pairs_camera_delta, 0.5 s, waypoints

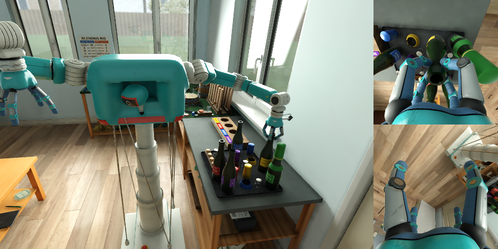R -484 -40 620, -2 90 44, 99 -5 15, 126, tips 0 -73 123, 72 0 123, 0 72 123, -72 0 123. L 453 68 1088, -2 89 45, 84 26 -47, 23, tips 0 20 121, 18 0 121, 0 -16 121, -18 0 121. Base. Camera 793, 2 -90 -44

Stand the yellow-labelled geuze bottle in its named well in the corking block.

R: position x=+0 y=+1 z=+0 thumb thumb_x=+0 thumb_y=+0 thumb_z=+0 index index_x=+0 index_y=+0 index_z=+0 middle middle_x=+0 middle_y=+0 middle_z=+0 ring ring_x=+0 ring_y=+0 ring_z=+0 | L: position x=-9 y=-90 z=+34 rotation rx=-0.5 ry=+11.9 rz=+6.1 grip=-15 thumb thumb_x=+0 thumb_y=-20 thumb_z=-12 index index_x=-29 index_y=+0 index_z=-20 middle middle_x=+0 middle_y=+27 middle_z=-19 ring ring_x=+29 ring_y=+0 ring_z=-20 | base forward=+0 left=+0 turn_left=+0.1
